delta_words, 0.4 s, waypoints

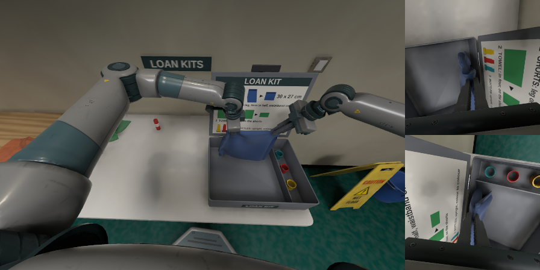R 346 482 438, -29 92 28, -2 29 -96, 7. L 146 482 439, 21 94 28, 2 -29 96, 8. Base. Head 7 49. Camera 711, 0 75 66, 100 0 0

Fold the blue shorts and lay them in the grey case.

R left 1 down 26 near 34 tipnear 2 close 1 L left 1 down 26 near 32 tipnear 2 close 4 B500500500 E500500
